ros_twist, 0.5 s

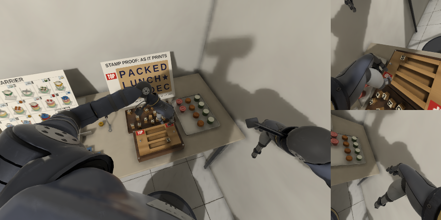R 458 -146 261, 0 0 -100, 100 0 0, 96, tips 15 -12 123, 21 106 124, 4 106 125, -13 107 122, -28 104 102. L 445 222 109, 0 0 -100, -20 98 0, 9, tips 15 -30 124, 16 -64 125, 7 -43 74, -10 -40 66, -21 -39 60. Base. Head 29 52. Camera 115 37 709, 53 30 -79, 49 -87 0

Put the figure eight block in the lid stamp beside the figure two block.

right_twist: {linear: {x: 0.000, y: 0.000, z: 0.000}, angular: {x: 0.00, y: 0.00, z: 0.00}}
right_gripper: {position: 0.096}
right_thumb: {thumb_x: 0.000, thumb_y: 0.000, thumb_z: 0.000}
right_index: {index_x: 0.000, index_y: 0.000, index_z: 0.000}
right_middle: {middle_x: 0.000, middle_y: 0.000, middle_z: 0.000}
right_ring: {ring_x: 0.000, ring_y: 0.000, ring_z: 0.000}
right_little: {little_x: 0.000, little_y: 0.000, little_z: 0.000}
left_twist: {linear: {x: 0.101, y: 0.090, z: 0.000}, angular: {x: 0.00, y: -0.01, z: 1.55}}
left_gripper: {position: 0.011}
left_thumb: {thumb_x: 0.000, thumb_y: 0.000, thumb_z: 0.000}
left_index: {index_x: 0.000, index_y: 0.000, index_z: 0.000}
left_middle: {middle_x: 0.000, middle_y: 0.000, middle_z: 0.000}
left_ring: {ring_x: 0.000, ring_y: 0.000, ring_z: 0.000}
left_little: {little_x: 0.000, little_y: 0.000, little_z: 0.000}
cmd_vel: {linear: {x: 0.000, y: 0.000}, angular: {z: 0.000}}
head: {pan: 0.00, tilt: 0.00}
